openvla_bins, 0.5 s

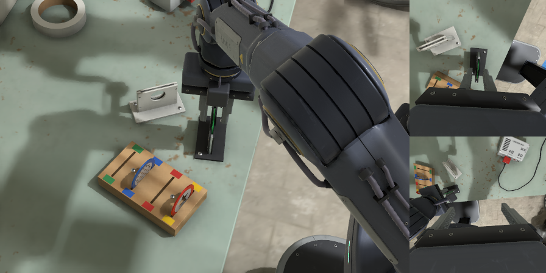R 67 -283 924, -7 56 82, 26 -79 56, 110. L 16 -38 1007, -7 56 83, 99 11 1, 24. Camera 884, 7 -56 -83

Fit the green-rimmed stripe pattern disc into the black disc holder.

128 128 128 128 128 128 255 132 96 80 128 128 128 56
